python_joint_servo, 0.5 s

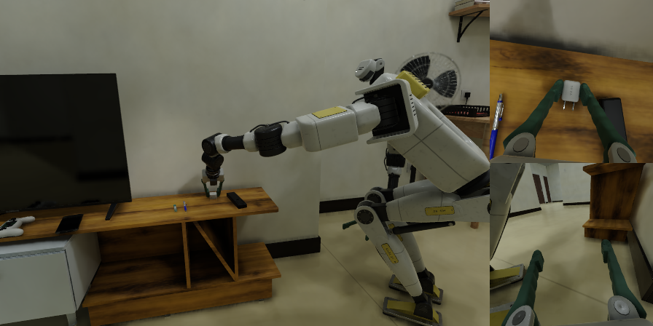R joints 51 37 -95 64 36 50 -152, 311 -137 223, 32 94 -12, 95 -31 8, 124. L joints 121 33 -76 44 -57 9 -130, 899 338 491, 38 -40 -83, -73 -68 0, 34. Torso joints 66. Camera -11 1404 988, 54 -81 -24, -83 -55 -3
right.servo_j([0.884, 0.647, -1.657, 1.114, 0.637, 0.864, -2.650])
right.gripper.move(0.124)
left.servo_j([2.105, 0.576, -1.333, 0.760, -0.993, 0.157, -2.266])
left.gripper.move(0.034)
torso.move(0.066)

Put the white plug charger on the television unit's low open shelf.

left.servo_j([2.104, 0.776, -1.259, 1.060, -1.071, 0.109, -2.176])
left.gripper.move(0.025)
